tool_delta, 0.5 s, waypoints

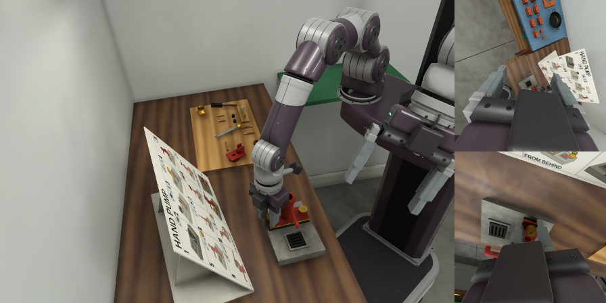R 51 749 582, 0 100 0, -69 0 73, 29. L 209 412 363, -43 86 -28, -86 -30 41, 94. Base. Camera 815, -5 66 75, 100 8 0

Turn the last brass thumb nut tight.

R498496501500500442471 L500500500 B500500500
